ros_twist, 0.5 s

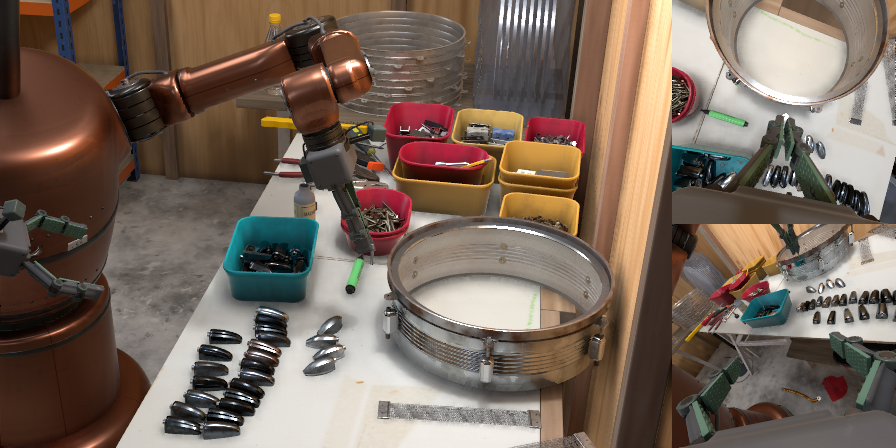R 534 -6 148, 8 87 -48, 95 -22 -23, 138. L 741 383 164, 22 25 -94, 75 -66 0, 4. Camera 1869 -443 941, -73 50 -47, 56 83 0

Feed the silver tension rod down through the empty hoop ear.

right_twist: {linear: {x: 0.000, y: 0.000, z: 0.000}, angular: {x: 0.00, y: 0.00, z: 0.00}}
right_gripper: {position: 0.138}
left_twist: {linear: {x: 0.105, y: -0.051, z: 0.002}, angular: {x: 0.00, y: 0.00, z: 0.61}}
left_gripper: {position: 0.000}
